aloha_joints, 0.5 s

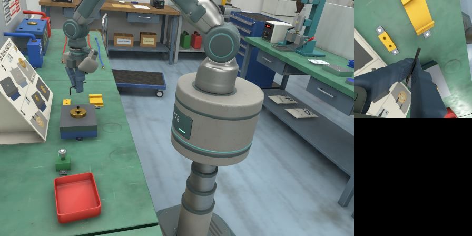R joints 39 47 99 6 36 -79, 477 -345 106, 2 7 -100, -56 82 5, 0. Torso joints 289. Camera 677 834 620, -45 -76 -47, -88 45 12
[0.687, 0.821, 1.720, 0.112, 0.632, -1.377, 0.00, 0.289]

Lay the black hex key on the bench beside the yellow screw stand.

[0.797, 0.986, 1.508, 0.093, 0.660, -1.227, 0.00, 0.289]
